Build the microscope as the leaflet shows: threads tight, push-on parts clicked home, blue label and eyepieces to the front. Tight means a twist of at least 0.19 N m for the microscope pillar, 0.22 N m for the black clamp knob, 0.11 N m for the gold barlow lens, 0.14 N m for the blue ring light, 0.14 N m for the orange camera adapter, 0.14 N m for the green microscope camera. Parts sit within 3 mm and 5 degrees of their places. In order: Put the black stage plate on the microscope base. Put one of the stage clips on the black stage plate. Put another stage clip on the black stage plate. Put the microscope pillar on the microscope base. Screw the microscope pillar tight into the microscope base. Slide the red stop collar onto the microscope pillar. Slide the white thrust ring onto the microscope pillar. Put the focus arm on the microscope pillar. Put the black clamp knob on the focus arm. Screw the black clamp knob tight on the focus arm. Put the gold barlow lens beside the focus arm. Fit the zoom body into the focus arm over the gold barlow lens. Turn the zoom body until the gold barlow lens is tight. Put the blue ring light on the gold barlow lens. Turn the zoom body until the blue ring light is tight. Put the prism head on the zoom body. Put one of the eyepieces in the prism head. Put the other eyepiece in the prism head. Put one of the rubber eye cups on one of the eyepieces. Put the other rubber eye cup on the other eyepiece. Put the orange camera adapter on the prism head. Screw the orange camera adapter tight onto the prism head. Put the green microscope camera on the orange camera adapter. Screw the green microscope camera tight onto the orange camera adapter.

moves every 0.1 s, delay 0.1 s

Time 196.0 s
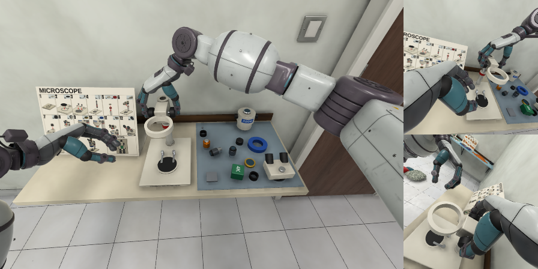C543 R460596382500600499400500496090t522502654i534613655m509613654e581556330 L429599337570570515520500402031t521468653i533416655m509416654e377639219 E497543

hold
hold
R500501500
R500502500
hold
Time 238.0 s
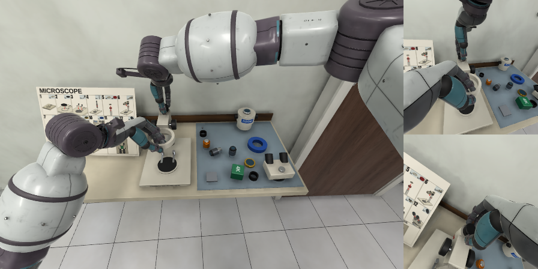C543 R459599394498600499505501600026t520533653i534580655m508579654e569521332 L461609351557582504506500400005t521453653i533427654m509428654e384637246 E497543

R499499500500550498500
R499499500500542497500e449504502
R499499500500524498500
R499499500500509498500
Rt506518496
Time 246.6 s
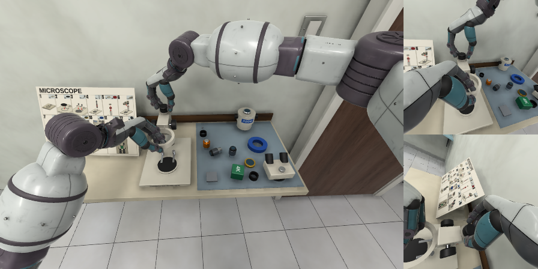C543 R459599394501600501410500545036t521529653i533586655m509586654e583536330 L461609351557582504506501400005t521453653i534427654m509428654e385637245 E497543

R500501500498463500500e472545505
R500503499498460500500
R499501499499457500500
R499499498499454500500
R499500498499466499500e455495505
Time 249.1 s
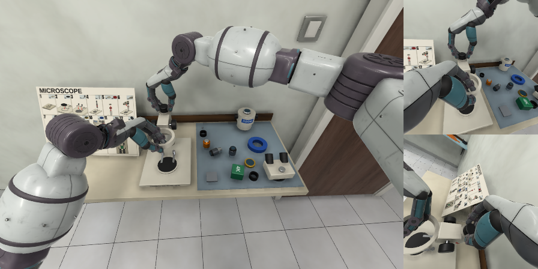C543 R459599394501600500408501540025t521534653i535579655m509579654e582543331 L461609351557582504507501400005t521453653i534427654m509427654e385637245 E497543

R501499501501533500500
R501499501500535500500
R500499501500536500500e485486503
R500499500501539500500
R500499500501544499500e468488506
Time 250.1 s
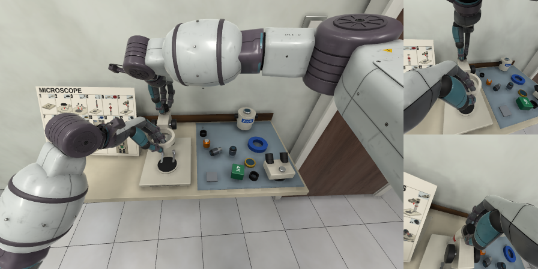C543 R459599394498600500535501594025t520533653i535579655m509579654e561530334 L461609351557582504507501400005t521453653i534427654m509427654e385637245 E497543

R500499499500522498500
R501499499500507498500t504518495m500496498
hold
hold
hold
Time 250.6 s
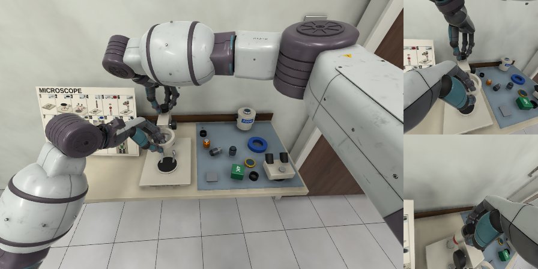C543 R459599394499600501568500574025t520533653i535579655m509579654e549532334 L461609351557582504507500400005t521453653i534427654m509427654e385637245 E497543

R501499499499498500500t502510498i499495499m500498499
R501499500499495500500t500501500i500499500m500499500
R501499500499491499500t500499500i500501500m500501500e509494499
R501499500499484499500
R500499500499469500500t499500500i500501500m500502500e531494499
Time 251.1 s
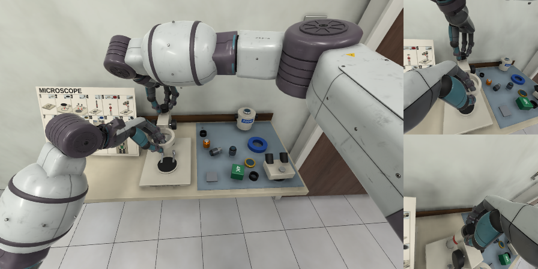C543 R459599394500600501562500578028t521531654i535580655m509580654e550531334 L461609351557582504507500400005t521453653i534427654m509427654e385637245 E497543

R500501500499455500500i500501500
R502501500499449501500t499498500i500503500m500503500e553500495
R502500500499448501500t499498499i500503500
R501500500499452501500e543505493
R500501499499456501500e534501493 L500500500
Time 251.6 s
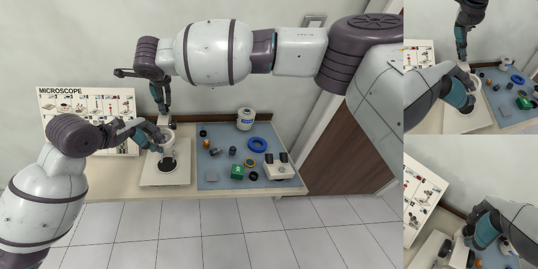C543 R459599394501600500490500599035t520528653i535583655m509584654e571529332 L461609351557582504507501400005t521453653i534427654m509427654e385637245 E497543

R499500500499459502500t501501500i500502500e526501494
R499500500499463502500t501502500m500501500
R500500500499466502500i499502499
R500501500499467501500t501502500e505516500
R500500500499467501500i499500500
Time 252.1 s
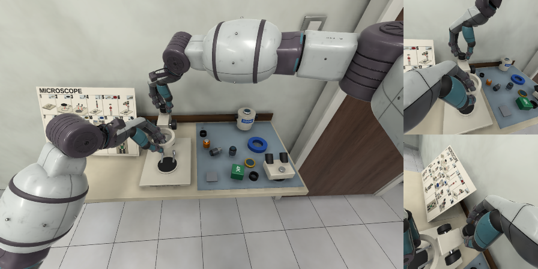C543 R459599394501600501426500568035t521529653i535585655m509585654e583532330 L461609351557582504507500400005t521453653i534427654m509427654e385637245 E497543

R499500499499467501500
R499501499498467501500m500501500e488541503
R499501499498464501500e477550504
R499503499498461500500
R499501499499458500500
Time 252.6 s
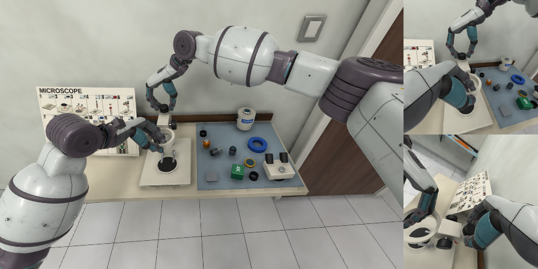C543 R459599394500600501401500512034t521530653i534585655m509586654e578549331 L461609351557582504507500400005t521453653i534427654m509427654e385637245 E497543

R498499499499455500500
R498500498499461500500
R498500499499477500500
hold
hold
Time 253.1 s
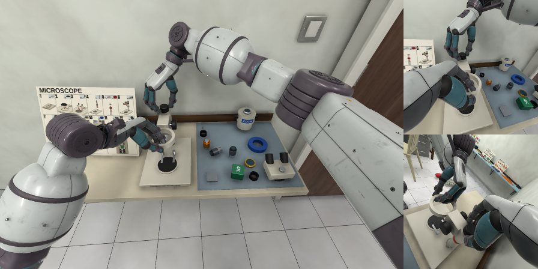C543 R459599394500600500414500449035t521530653i534585655m509586654e558554334 L462609351557582504507500400005t521453653i534427654m509428654e385637245 E497543

hold
hold
hold
hold
Ri500499500
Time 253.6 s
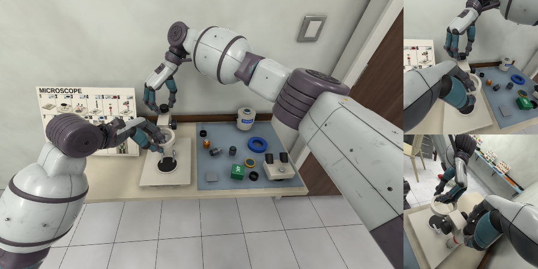C543 R459599394500600500415500448035t521530653i534585655m509586654e556553334 L462609351557582504507500400005t521453653i534427654m509428654e385637245 E497543

R500500499500502500500t500504500i500495500m500496500e504498500
R500500499500503500500e506497500
R500500500500505500500t500499500i500495500m500496500
R499500500500511500500i500499500m500496500
R500500500500519500500m500496500
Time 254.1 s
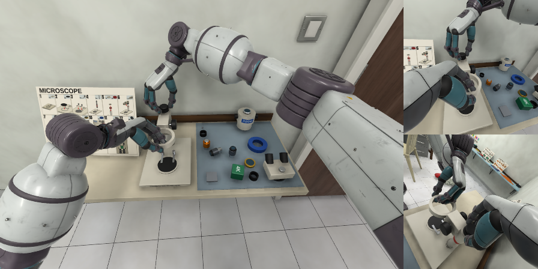C543 R459599394500600500412500453031t521530653i534581655m509582654e558552334 L462609351557582504507500400005t521453653i534427654m509428654e385637245 E497543

R501500500500530500500i500501500m500496500e538496496
R501500501501538501500t501506499i500496499m500499499e545488495
R502499500501540501500t501512498i499493498m500497498
R501499500501538501500t502517496i499490497m500494497
R500499500501536502500t502515497e527481494
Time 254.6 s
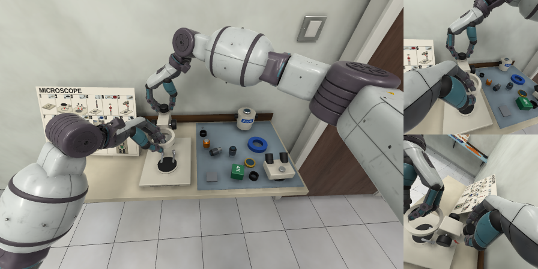C543 R459599394502600500401502513027t520533653i534581655m509580654e575549332 L461609351558582504507500400005t521453653i534427654m509428654e385637245 E497543

R500499500501534502500i498490498m500493498
R501498500501533501500t503515497e511470497
R500499500501533500500
R500499500501534500500
R500499500501535500500e493485501 Lt502487495i499506498m499508496
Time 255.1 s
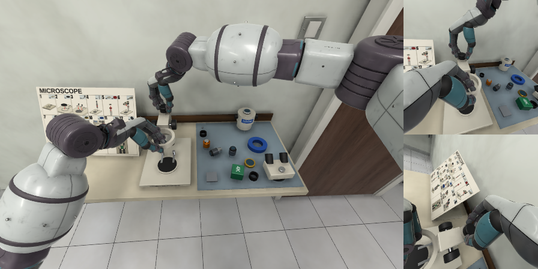C543 R459600394500600499428501569026t520533653i534580655m509579654e583536330 L462610351557582504507500400005t521453653i534427654m509428654e385637245 E497543

R500499500501536500500
R500499500501540500500e476489505
R500499500501545499500
R500499499501549499500e456490507
R499499499500551499500
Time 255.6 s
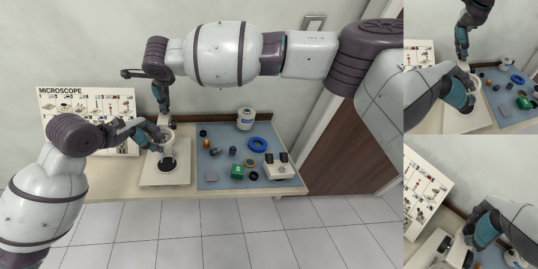C543 R459599394499600499494501600026t521532653i534580655m509578654e574531332 L462609351557582504507501400005t522453652i534427654m509428654e385637246 E497543

R499499499500551498500e446501505
R499499499500549498500
R499499498500535498500e460504501
R499499499500516498500
hold
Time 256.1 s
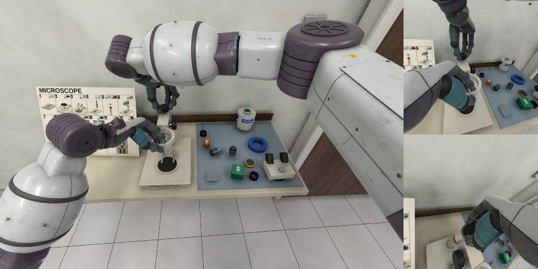C543 R460600394499600500567501575026t520532653i533580655m509579654e551532334 L462609351557582504507500400005t522454653i534427654m509428654e385637245 E497543

hold
hold
Rt504513497i499493497m499496498
Rt504511498i499493498m499497499
Rt503508499i500495499m500498499
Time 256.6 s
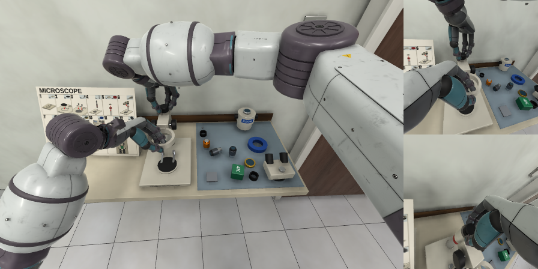C543 R459600394500600500567500574026t520532653i534580655m509579654e548532334 L462609351557582504507501400005t522453652i534427654m509428654e385637245 E497543

R500499500500498500500t500502500i500498500m501499500
R500499500500495500500t499500500i499500500m501500500
R500499500500490500500t500499500i499500500
R500499500500481500500i500501500m500501500
R500500501500466500500t500499500m500501500e535492498
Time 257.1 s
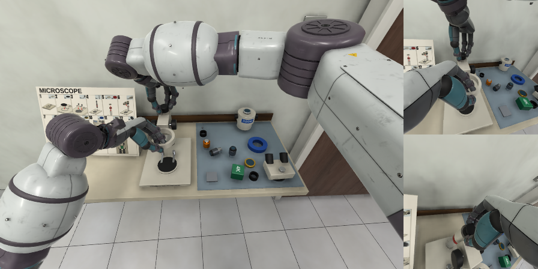C543 R459599394500600500558500581030t520530653i533582655m510580654e551531334 L462609351558582504507500400005t522454652i534427654m509428654e385637245 E497543

R500500501500454500500t499497499i500503499m500504499
R501499500500449501500t499497499m500504499e551500495
R501501500499450501500t499497500i500502500
R501500501499453501500t501500500i500502500e541504493
R500500501499457502500t501502500m500501501e532498493
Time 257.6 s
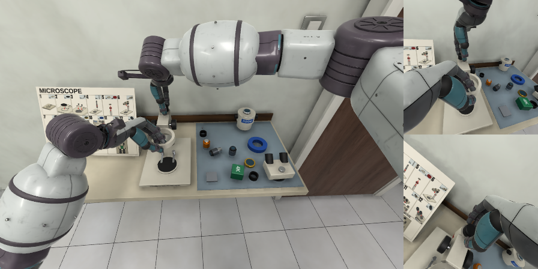C543 R459599394502600500477501597037t520527653i533585655m509585654e572530332 L461609351558582504507501400005t522453652i534427654m509428654e385637245 E497543

R500499501500461502500t501503500 Lt501486496
R500500501500465502500
R501501500499467501500t501502500e511513498
R501501500498468501500
R500500500498468501500
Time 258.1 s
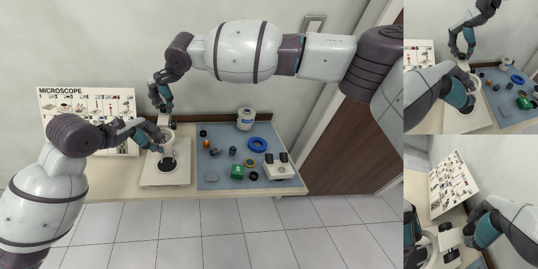C543 R459599394501600501421501561035t521530653i533586655m509585655e582533330 L462609351557582504507501400005t521453653i534427654m509428654e385638245 E497543

R500501500499468501500
R499500500499466501500e486543503
R500501500498463500500e474548504
R500504499498461500500
R499501499499459500500
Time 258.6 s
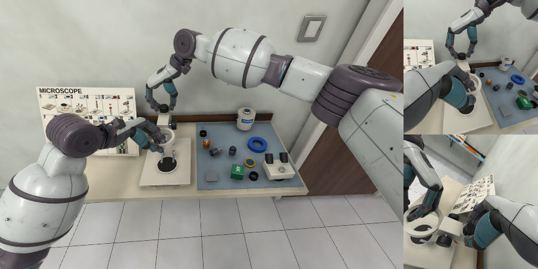C543 R459599394500600501400500501035t521530653i533586655m509585655e577550331 L461609351557582504507500400005t522453653i534427654m509428654e385637245 E497543

R499500499499456499500
R499500499499464499500e453495505
R498500499499481499500
hold
hold
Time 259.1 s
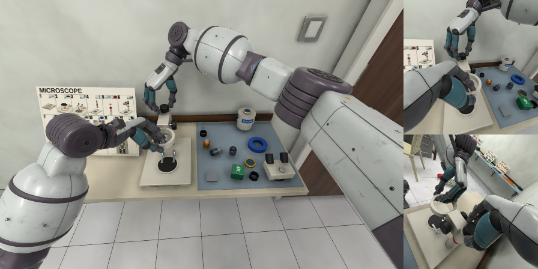C543 R459599394499600501415500447035t521530653i533586655m509585655e558553334 L462609351558582504507500400005t521453653i534427654m509428654e385637245 E497543

hold
hold
hold
R500500500500501500500t500502500i500497500m500496500
R501500500500502500500t500504500i500495500m500495500
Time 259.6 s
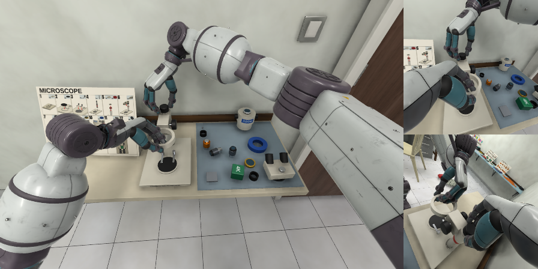C543 R459599394500600500415500448035t521530653i533586655m509585655e556552334 L462609351558582504507500400005t521453653i534427654m509428654e385637245 E497543

R501500500500503500500i500495500m500495500
R500500499500505500500t500498500i500495500m500498500
R500500499500511500500t501502499i500499499m500498499
R500500500500519500500t501510498i500497499m499496498
R501500501500530501500t502517496i499495498m499493497e538496496
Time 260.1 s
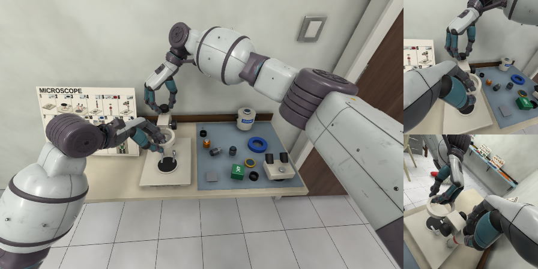C543 R459599394501600500408501460029t521531653i534581654m509581654e560553334 L462609351558582504507500400005t521453653i534427654m509428654e385637245 E497543

R501500501500538501500i499494499
R500499500501539501500t502516496i499493498m500494498e540485494
R500499500501537501500t501514497i499492498
R500499500501536501500
R500499500501535501500e517478497 Lt500486496
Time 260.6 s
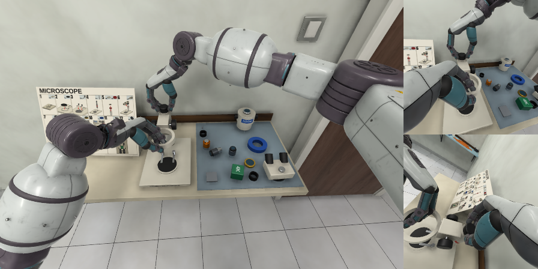C543 R459600394501600500403501525026t521534653i534581654m509579654e579548331 L461610351558582504507500400005t522453653i534427654m509428654e385637245 E497543

R499499501501533501500e509470498
R500499501501533501500
R500499501501534500500e497478500
R500499501500535500500
R500499501500536500500
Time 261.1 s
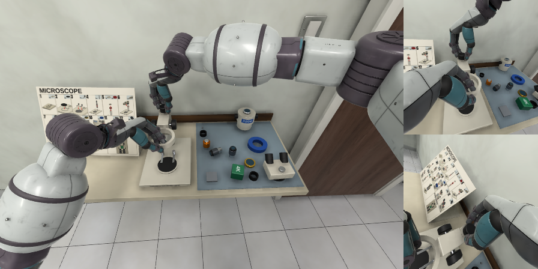C543 R459599394500600500437500578026t521533653i534580654m509579654e583535330 L462609351558582504507500400005t521453653i534427654m509427654e385637245 E497543

R499499500501541500500e475489505
R499499500501546499500
R499499500501549499500e456491507
R499499500500550499500
R499499500500550498500e446500505
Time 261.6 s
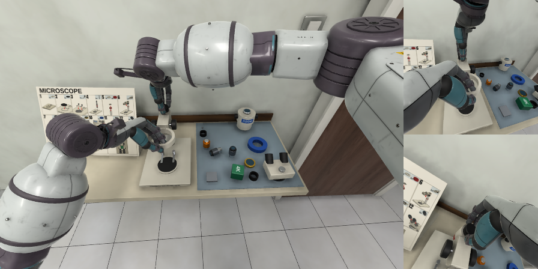C543 R459599394498600500513500599026t520533653i534580654m509579654e569530333 L462609351557582504507500400005t521453653i534427654m509427654e385637245 E497543

R500499500500550498500t503516496
R500499499500536498500
R500499499500516498500
hold
R500499500499501499500
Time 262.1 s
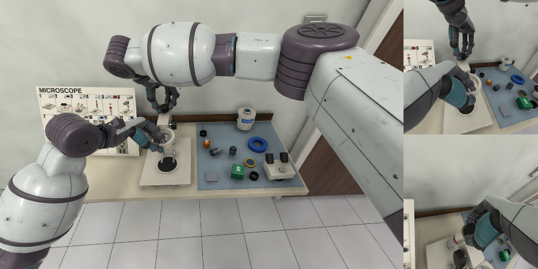C543 R459599394499600501567500574026t520533653i534580654m509579654e549532334 L462609351558582504507500400005t521453653i534427654m509427654e385637245 E497543

R500499500
hold
Rt503515497i498494499m500495499
R500499500499499500500t501507499i499497500m500498500
R500499500499497500500t500499500i501500500m500500499
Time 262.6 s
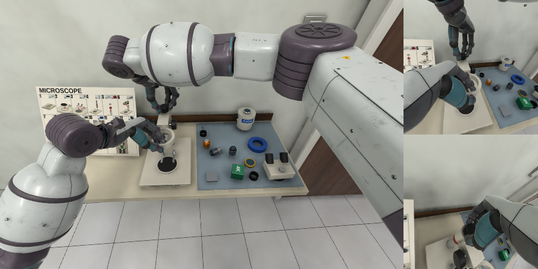C543 R459599394500600501568500574026t520533653i534581655m509579654e548533334 L462609351557582504507500400005t521453653i534427654m509427654e385637245 E497543

R500499500499492499500i501500500m500500499e508494499
R500500500500486499500i500501499m500501499
R500500500500474500500t500500499m500501500
R500500501499459500500t500499500i500503500m500502500e542496498
R501500501499450500500t500498500m500502500e552495495
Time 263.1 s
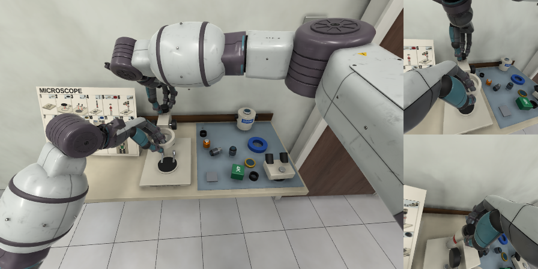C543 R459600394501600500542499591030t521531653i534582654m509581654e555531334 L462609351558582504507500400005t521453653i534427654m509427654e385637245 E497543

R501500500499448501500t499499500m500502500
R501500500499451501500m500501500e546505493
R501501500499455501500e537502493
R500499501499459502500t500501500m500501500e528501494
R501500501499463502500
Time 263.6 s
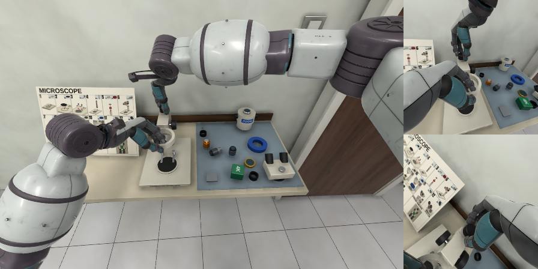C543 R459599394502600501455500589034t520529653i534584654m509583654e577530331 L461609351558582504507500400005t521453653i534427654m509427654e385637245 E497543

R501500501499466502500e515512497
R500501500499467502500
R500500500499468501500i500501500m500501500
R500501500498468500500
R499500500498467501500t501501500
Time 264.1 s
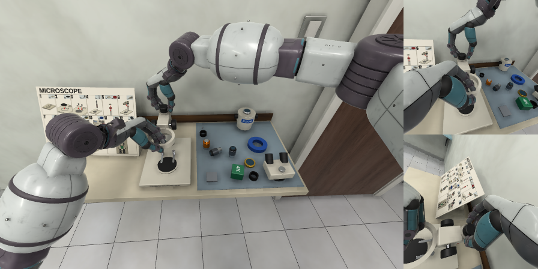C543 R459599394501600501411500546034t520530653i534584654m509585654e583536330 L461609351557582504507500400005t521453653i534427654m509427654e385637245 E497543

R499501500499465501500i499501500e481543504
R500501499499462500500e471544504
R500503499498459500500
R499500499498457500500 Lt500486495i499506499m500507497
R498501498499458499500
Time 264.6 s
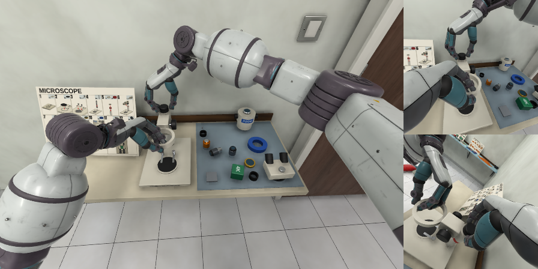C543 R459599395499600501402500478034t521530653i534585654m509585654e571553332 L461609351557582504507500400005t521453653i534427654m509428654e385637245 E497543

R498499499499472499500
R499500499499488499500
hold
hold
hold
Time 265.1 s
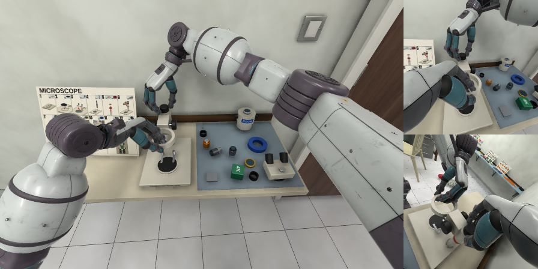C543 R459599394500600500415500447034t521530653i534586654m509585654e556554334 L461609351558582504507500400005t521453653i534427654m509427654e385637245 E497543

hold
hold
hold
R500500500500501500500t500503500i500497500m500498500
R500500500500502500500t500505500i500496500m500496500
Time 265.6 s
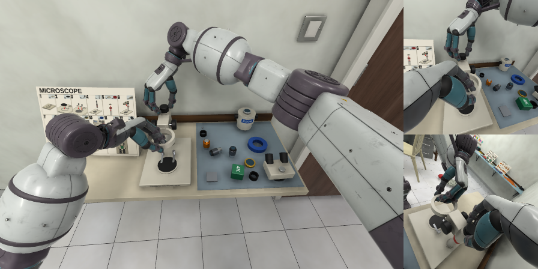C543 R459599394500600500415500447034t521530653i534585654m509585654e556554334 L461609351558582504507500400005t521453653i534427654m509427654e385637245 E497543

R500500500500503500500t500501500i500496500m500496501e505497500
R500499500500506500500t500499500i500496500m500496501
R500500500500512500500t500501500i500501500m500501500
R500501500500519500500t501509498i500498499m500499498
R500500500500530501500t502515497i499496499m500496498e538496496
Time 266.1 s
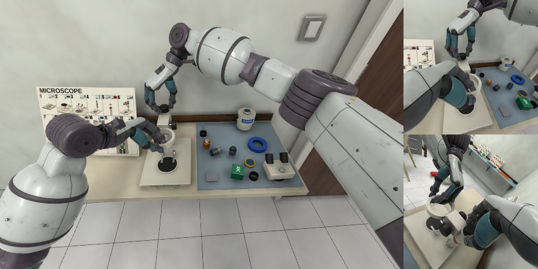C543 R459600394501600500408501460030t521531653i534582655m509582654e560553334 L462609351558582504507500400005t521453653i534427654m509427654e385637245 E497543

R500499500501539501500t502517496i499493498m500494498e546484495
R500498500501540501500i499493498e542467495
R499498500501536502500t502516496i499491498m500494498e532454495
R500499501501534501500
R500498501501532501500e514466495
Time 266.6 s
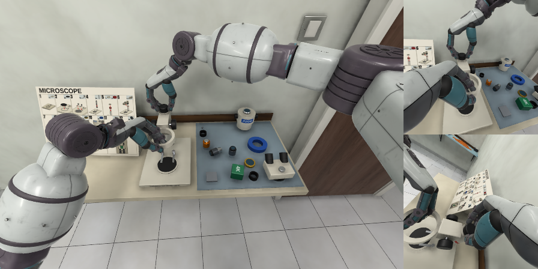C543 R459600394501600500403501526026t521534653i534581654m509579653e579540331 L461609351558582504507500400005t521453653i534427654m509427654e385637245 E497543

R499498501501531501500
R499499501501531501500
R499499501501532501500e497484499
R499498501501533500500
R499498501501534500500
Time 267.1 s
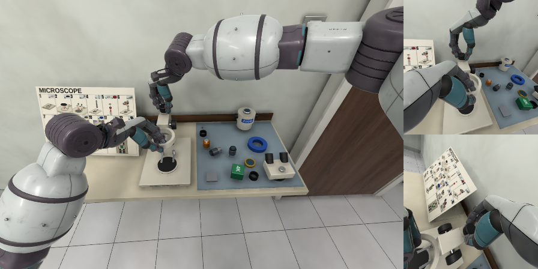C543 R459599394500600499434500575026t521533653i534580654m509579653e582526330 L461609351558582504507501400005t521453653i534427655m509427654e385637246 E497543

R499499501501538499500e477487503
R499498501501543499500
R499498501501547499500e458491506
R499498501501550499500e452492505
R499498500500551499500
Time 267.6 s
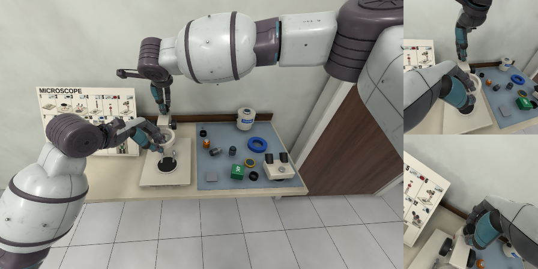C543 R459600394499600499505501600026t520533653i534580654m509579653e569522332 L461609351557582504507500400005t521453653i534427655m510427654e385637245 E497543

R499498500500551498500e444501503
R499498500500543498500
R499498500500524498500
R499498500500508498500t506517496
hold
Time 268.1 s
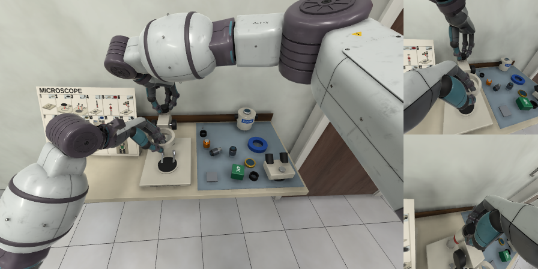C543 R459600394499600500567501574026t519534653i534580654m509579653e548523333 L462609351558582504507500400005t521453653i534427655m510427654e385637245 E497543

hold
hold
R500498500499498499500t504514497i498494498m500496498
R500498501499495500500t502506499i499497499m500498499
R500498501500491500500t500499500i500499500m500501500
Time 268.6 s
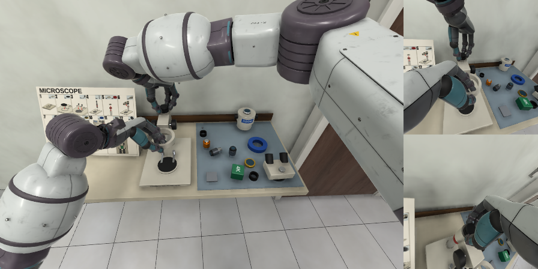C543 R459600394500600500566500575026t520534653i534581654m509580653e547523333 L462609351558582504507500400005t521453653i534427655m510427654e385637245 E497543

R500498501500484500500i501500500
R500499501500469499500t500500499i500501500m500501500e530493499
R500500501500456499500t500500499i500502500m500501500
R501499501499450500500t500499500i500503500m500502500e551499497
R502500501499449501500t499499500m500502500e551503495
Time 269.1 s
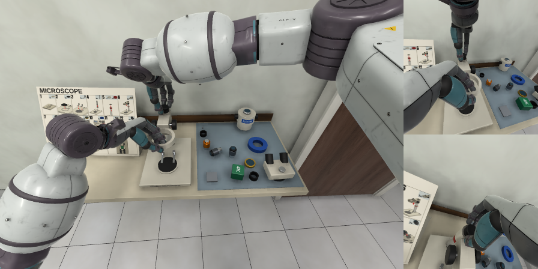C543 R459600394501600500518499598031t521530653i534582655m509582654e559521333 L462610351558582504507501400005t521453653i534427655m510427654e385638245 E497543

R502499501499452501500t499499500
R501500500499457501500i500501500e534502494
R500500501499461502500
R500499501500465502500t500501500i500501500e519507497
R501502501499468501500m500501500
